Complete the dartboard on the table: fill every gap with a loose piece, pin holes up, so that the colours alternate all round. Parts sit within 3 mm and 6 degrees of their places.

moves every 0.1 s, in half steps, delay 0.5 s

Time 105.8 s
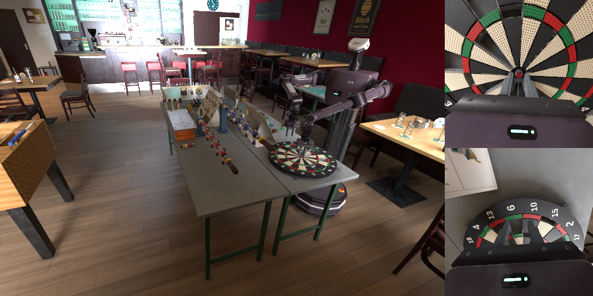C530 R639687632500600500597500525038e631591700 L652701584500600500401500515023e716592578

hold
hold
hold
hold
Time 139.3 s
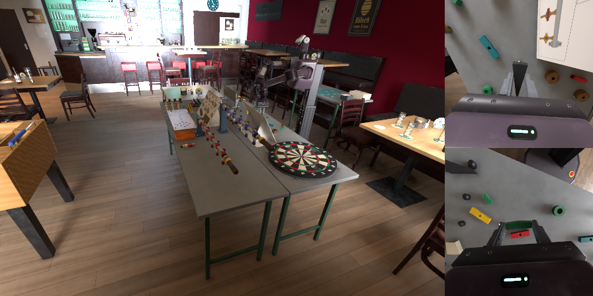C530 R597686810514598514572500431056e618584859 L600687752500600500401500483023e644581705

B497534518
B496538521
L502498500 B495542523
B495546525
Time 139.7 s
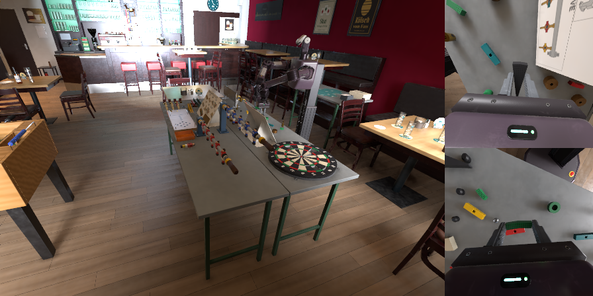C530 R599686799513598514574500433056e618584850 L603687741500600500402500480023e648581697

B495549527
B494552529
B493555530
B493557531
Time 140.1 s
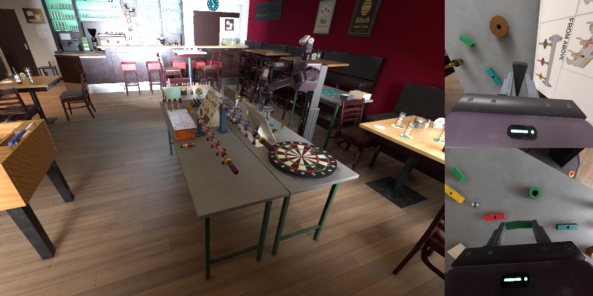C530 R603686773512598515579500438056e619584827 L611687716500600500404500474023e659581676

B493559532
B493560532
B493560532
B493559532
